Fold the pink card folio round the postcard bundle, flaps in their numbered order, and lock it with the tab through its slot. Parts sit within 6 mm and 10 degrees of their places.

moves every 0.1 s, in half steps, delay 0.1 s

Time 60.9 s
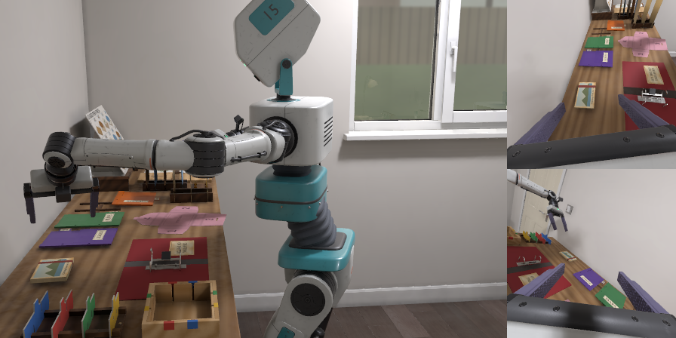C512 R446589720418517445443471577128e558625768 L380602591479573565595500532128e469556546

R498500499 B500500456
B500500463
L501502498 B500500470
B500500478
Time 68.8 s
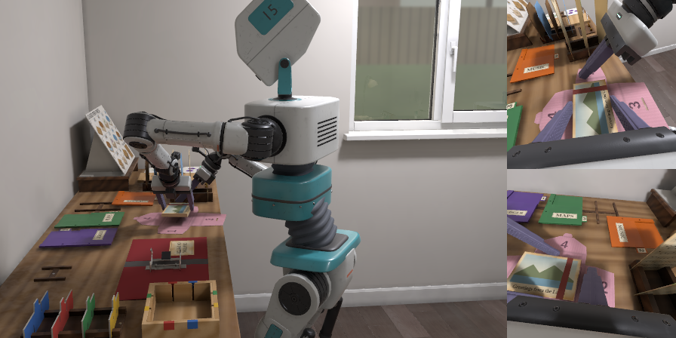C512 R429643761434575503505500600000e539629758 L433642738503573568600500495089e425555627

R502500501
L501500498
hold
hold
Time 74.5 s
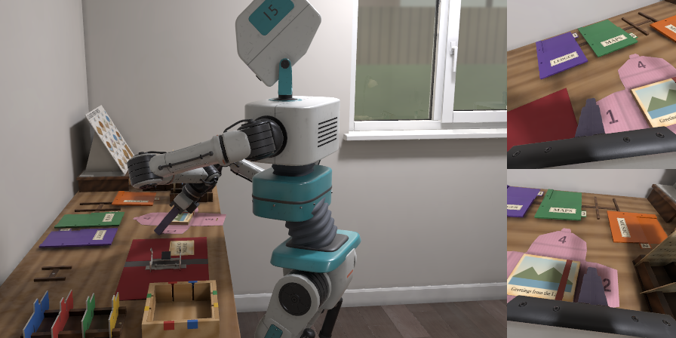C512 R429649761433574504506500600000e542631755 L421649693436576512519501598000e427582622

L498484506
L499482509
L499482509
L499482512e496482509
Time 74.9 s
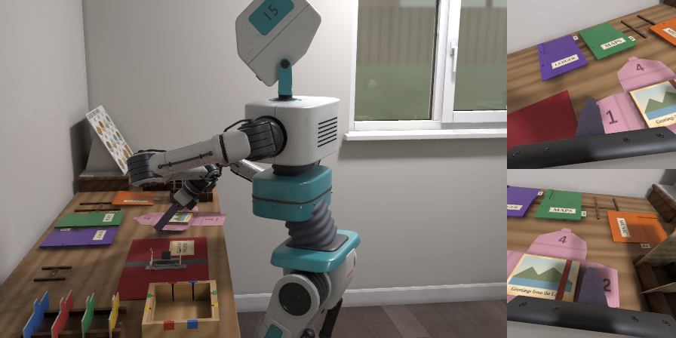C512 R429649761433574504506500600000e542631755 L421645694436576512519501598000e427580622

L500482514e496476514
L501480520e496476517
L501480520e498478518
L498488506e498484503
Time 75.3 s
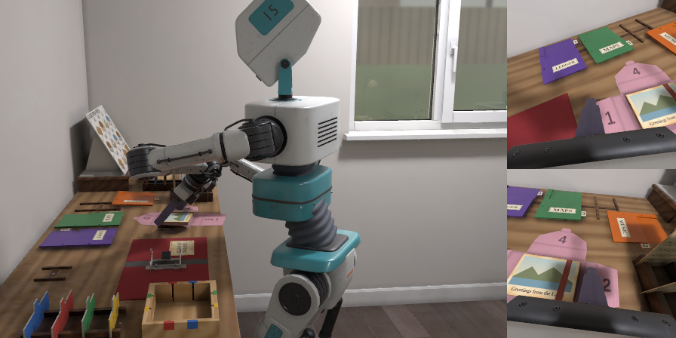C512 R429649761433574504506500600000e542631755 L421641696436576512519501598000e426575625

L497498491e497492486
L496516478e498502477
L495530475
L496538485
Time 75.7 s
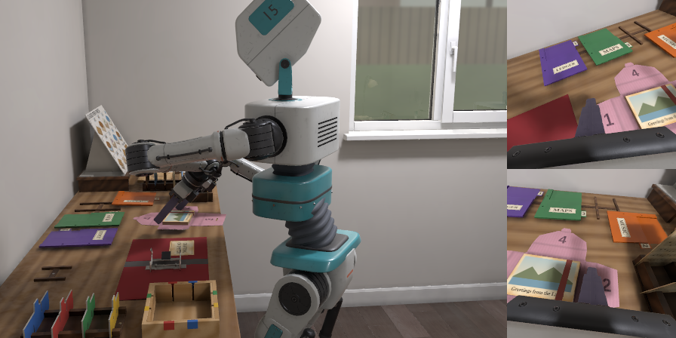C512 R429649761433574504506500600000e542631756 L421642693436576513520500598000e425575622

L496538495
L497524501
L499508502
hold
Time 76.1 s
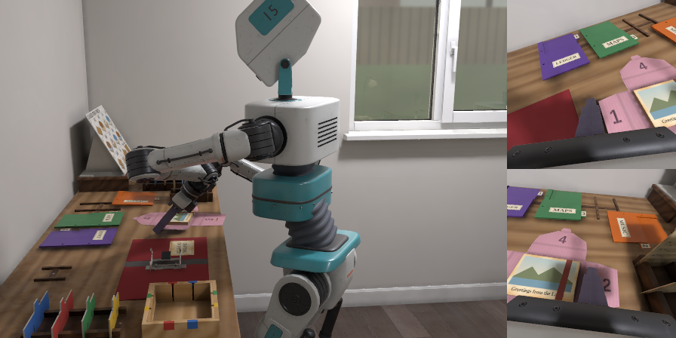C512 R429649761433574504506500600000e542631756 L420648692436576513520500598000e426578621

hold
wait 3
L496502502
hold
hold
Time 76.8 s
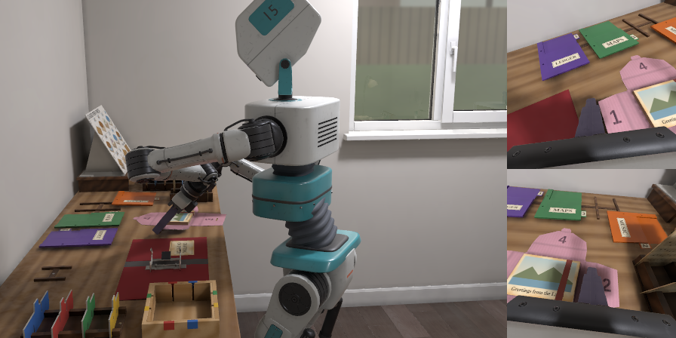C512 R429649761433574504506500600000e542631756 L420648692436576513520500598000e426578621

hold
L500502507
L501502513
L502490516500498500500
L502478516500494500500
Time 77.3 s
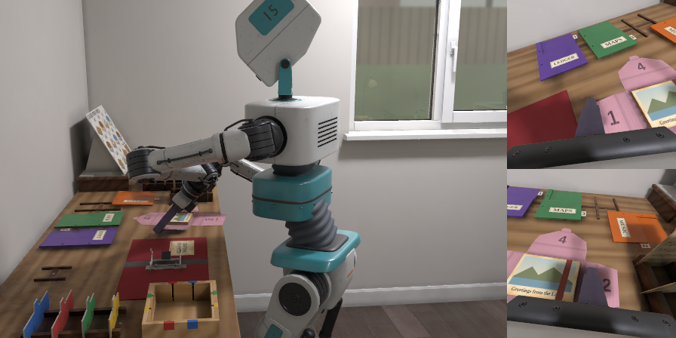C512 R429649761433574504506500600000e542631756 L420647694436576512519500598000e426578623

L501474520499494497500
L501476524500496493500
L501480527501496491500
L502486530500496493500
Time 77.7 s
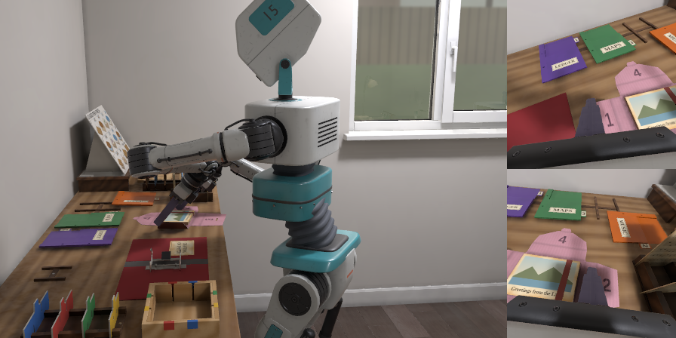C512 R429649761433574504506500600000e542631755 L420642698438578509514500599000e426576627

L501504532498496492500
L500518533498498492500
L501508532501500491500
L502492530501502491500
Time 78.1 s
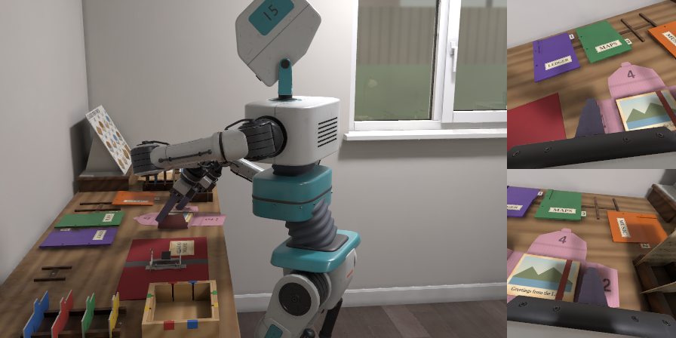C512 R429649761433574504506500600000e542631756 L421643704443582507512500599000e427576633

L500482529498500492500
L501482532498498492500
L500486536500496493500e506488530
L501492539500496493500e508490534
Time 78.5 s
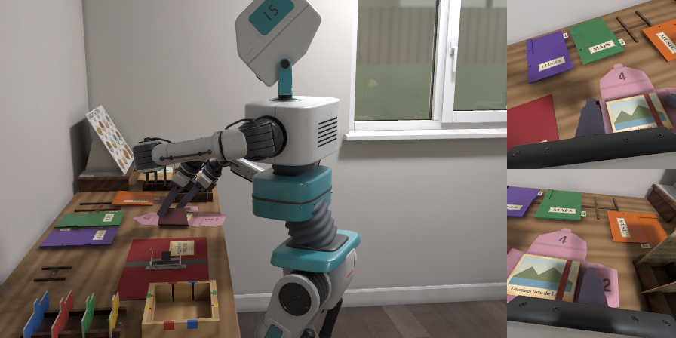C512 R429649761433574504506500600000e542631755 L421639711448585505511500599000e428574638

L501498539500496493500e509496533
L500506536500496493500
L500514533498498492500
L501520532498498492500
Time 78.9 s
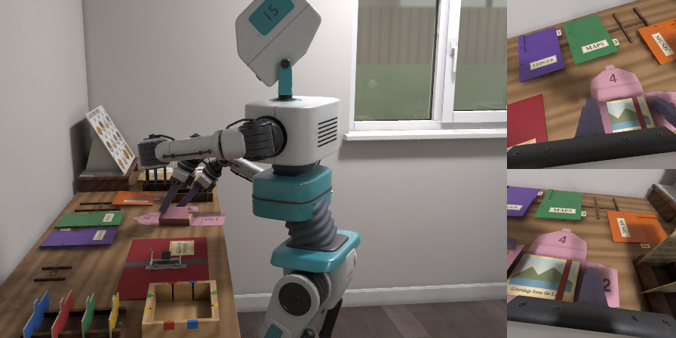C512 R429649761433574504506500600000e542631756 L422640719453588503508501600000e430574645

L501520527501496491500
L498518521500496493500
L487506513501498496500
L475496505
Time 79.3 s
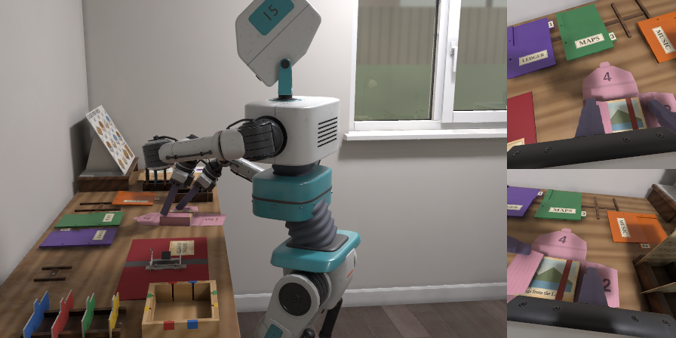C512 R429649761433574504506500600000e542631756 L421642724458591502506500600000e432575649

L474498502
L480506501
L484520502
L487532501
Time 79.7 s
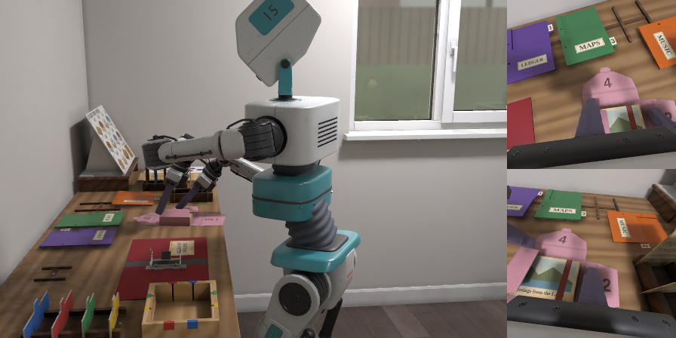C512 R429649761433574504506500600000e542631756 L416643724458591502506500600000e432576648

L489532502
L489528505
L494518508
R503516499 L498510511
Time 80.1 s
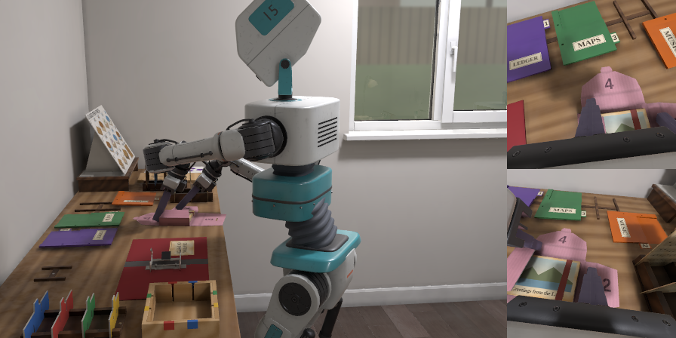C512 R429649761433574504506500600000e542631756 L415649724458591502506500600000e433578649

R503510499 L501512510
R503504499 L499518504
L501518503
R500504500499500497500
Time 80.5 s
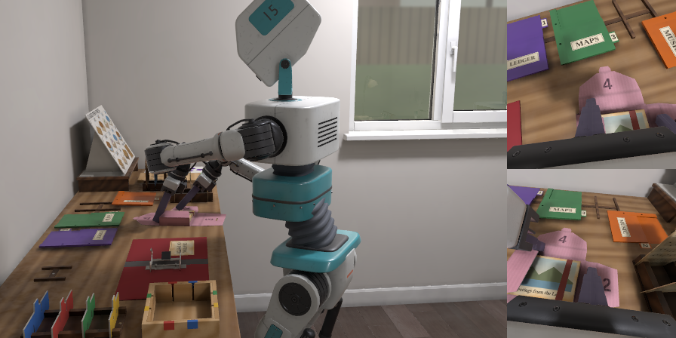C512 R429649761434575504506500600000e542631756 L415650725457590502505500600000e434579650

hold
hold
R499492502
R501480503500502500500
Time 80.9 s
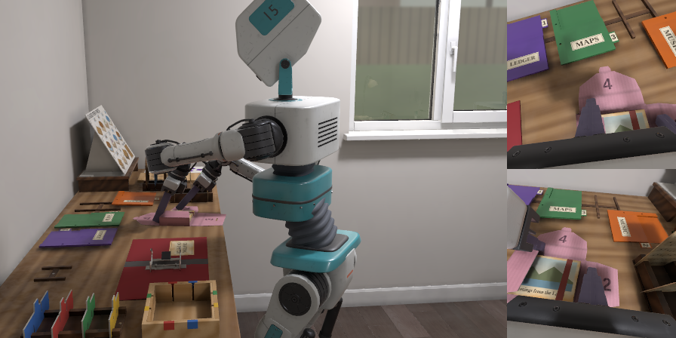C512 R430648760435576504506500600000e541630756 L415650725457590502505500600000e434579650

R508474517501510503500
R519478532501520503500e514496512
R525486545501524503500e525492524
R525494553501524503500
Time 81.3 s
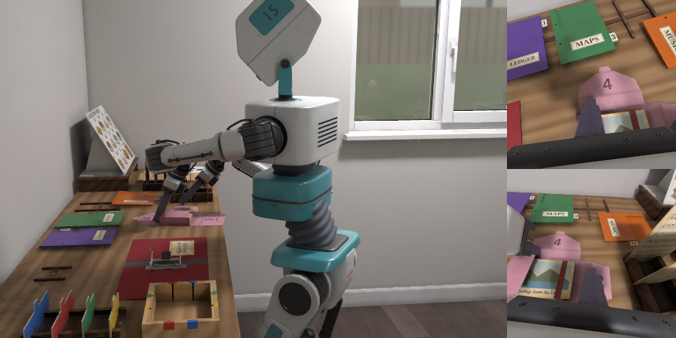C512 R433643767434574513518500598000e544629759 L415650725457590502505500600000e434579650

R523504559499524504500e529498514
R519512558501524506500e533488534
R512520551e530484534
R505528537500504500500e522490517
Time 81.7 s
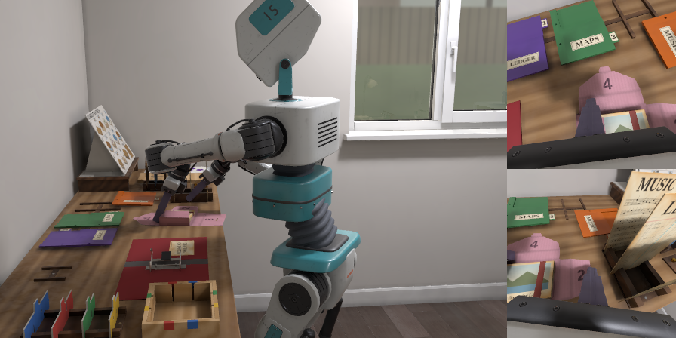C512 R438645779434572523533500594000e551628764 L415650725457590502505501600000e434579650

R500528522
R498524511
hold
R497506501
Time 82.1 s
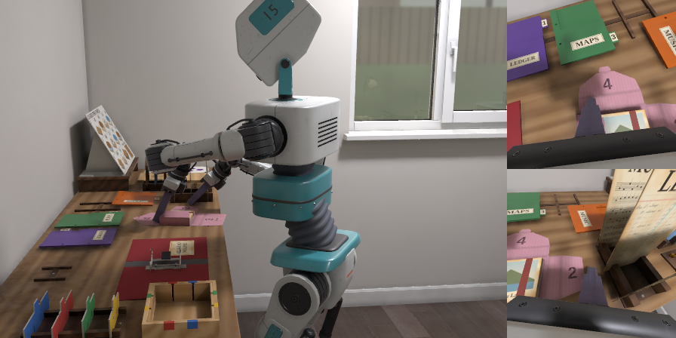C512 R438649781434572523534500594000e552627765 L415650725457590502505500600000e434579650

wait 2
R496504495
R497504491
R496504488
R497502491
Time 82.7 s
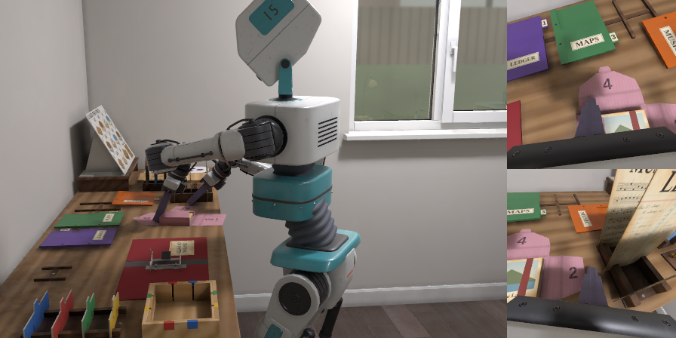C512 R438649780435572524534500594000e552627764 L415650725457590502505501600000e434579650

hold
hold
R498498496
R498494496
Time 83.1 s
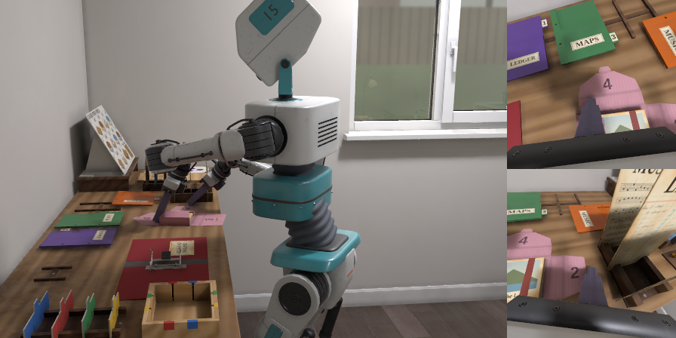C512 R438649780435572524534499594000e552628764 L415650725457590502505501600000e434579650

R496490495
R497486493
R498484492
R497484491
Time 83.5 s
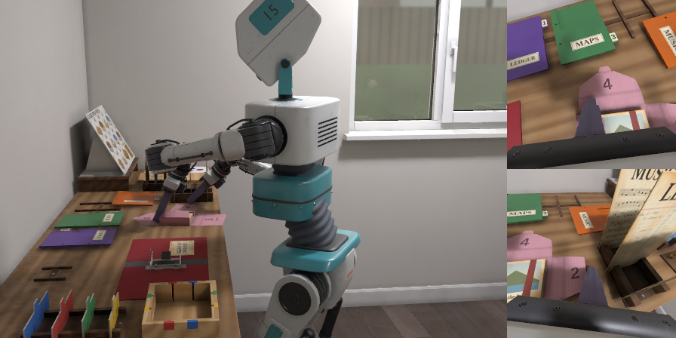C512 R438646780435572524534499594000e551627765 L415650725457590502505501600000e434579650

R496484488
R496484485
R495484482
R497482483
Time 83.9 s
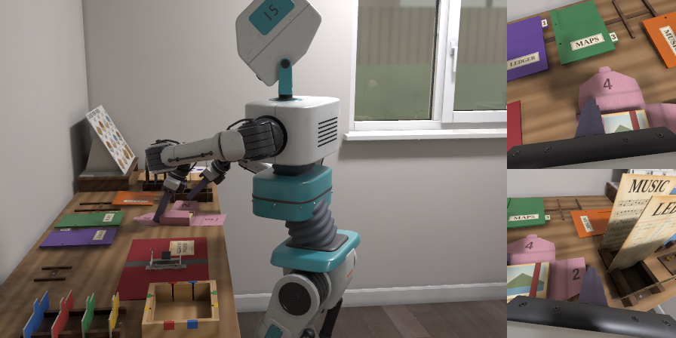C512 R438642778435572524534499594000e549627765 L415650725457590502505501600000e434579650

R504490493
R512500511
R518516524
R517528528
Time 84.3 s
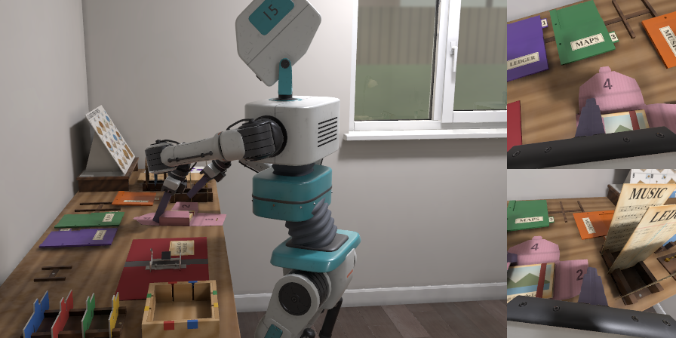C512 R440640778435572523534500594000e551626766 L415650725457590502506500600000e434579650

R517540518
R516538508
R509524501
hold
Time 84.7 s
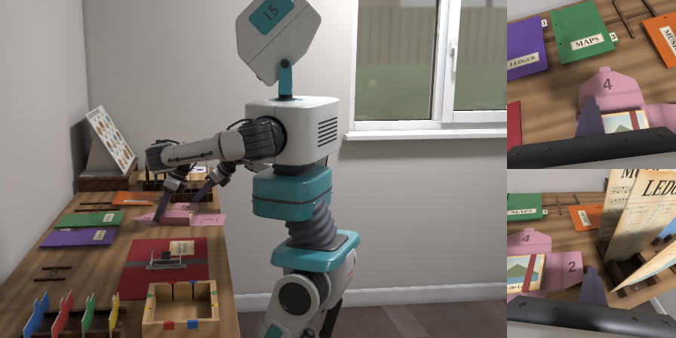C512 R444648781435572523533500594000e558627765 L415650725457590502505500600000e434579650

R499502502
hold
hold
hold
R496504502
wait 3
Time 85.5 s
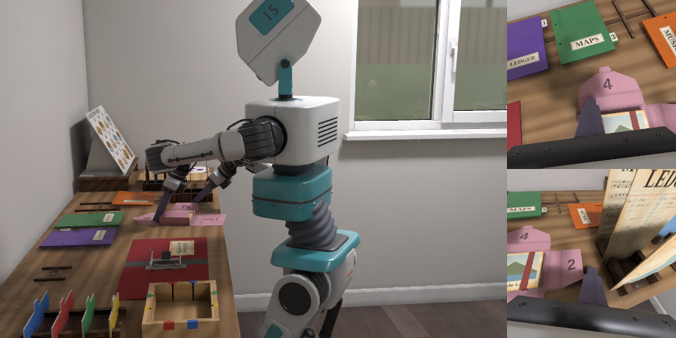C512 R443648781435572523533500594000e558627765 L415650725457590502505500600000e434579650

R499504494
R498502489
R497492486500494500500
R496480485500488500500
R496476481498486496500
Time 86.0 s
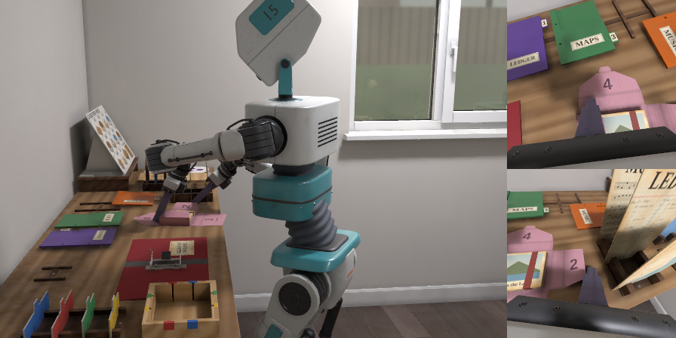C512 R443647779434572522531500595000e557626766 L415650725457590502505501600000e434579650

R495478475497484493500
R494482472498484492500
R494488470497484493500
R493506471497490493500
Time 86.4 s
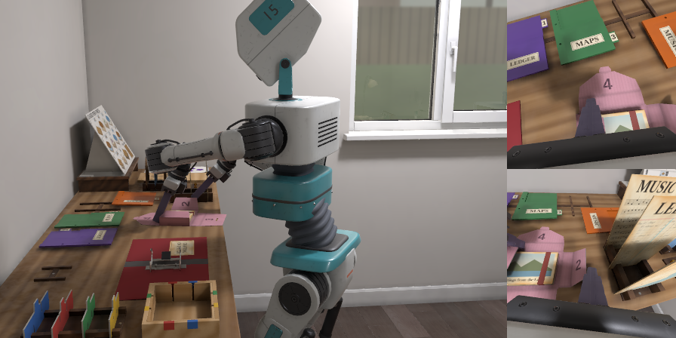C512 R443641774435575514520499598000e553624770 L415650725457590502505501600000e434579650

R496520473498496492500
R496508473498500492500
R496492471499498494500
R494484470499488497500
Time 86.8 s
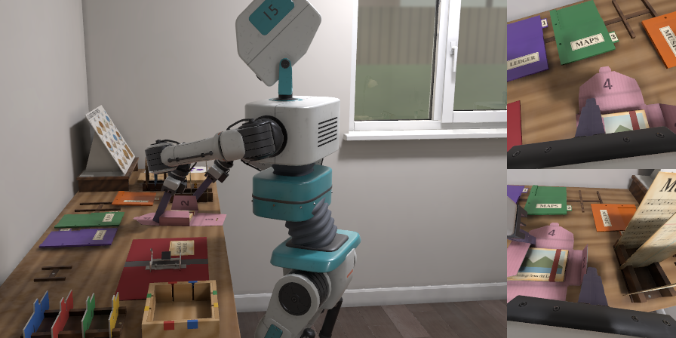C512 R442642767439578511517500599000e549624769 L415650725457590502505500600000e434579650

R492482468498478499500
R492486466498474499500
R492492461500472500500
R492500461500472500500
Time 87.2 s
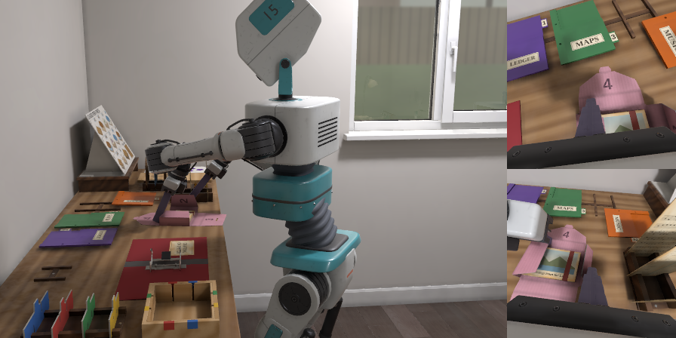C512 R441639760439579501501500600000e546622771 L415650725457590502505500600000e434579650

R494506462498472499500
R494514465498472499500
R495520468500474500500
R494522472500474500500e499502497
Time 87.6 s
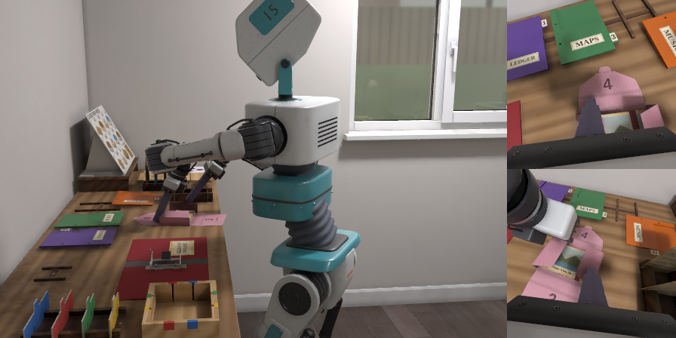C512 R440640751440579488480500598000e546621772 L415650725457590502505500600000e434579650

R496520478498472499500
R496508495498472499500
R497498512500476500500
R496498514500486500500
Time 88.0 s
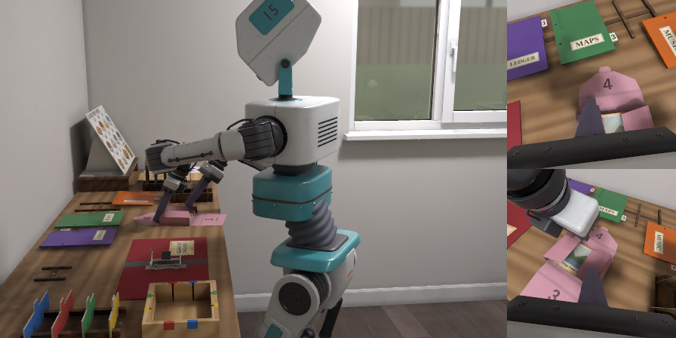C512 R439642748444579475460500592000e545619774 L415650725457590502505500600000e434579650

hold
R498502503
R499502502500500500500
hold
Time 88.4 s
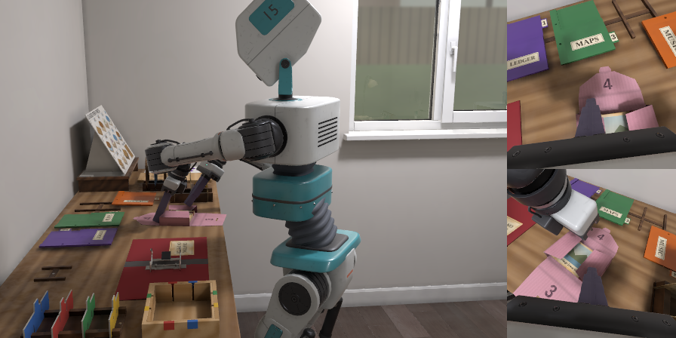C512 R439642749445579473456500590000e545619775 L415650725457590502505500600000e434579650

L499518502501502498511
L499516502506502499500
L501516503511502498523
L499516502508500498500
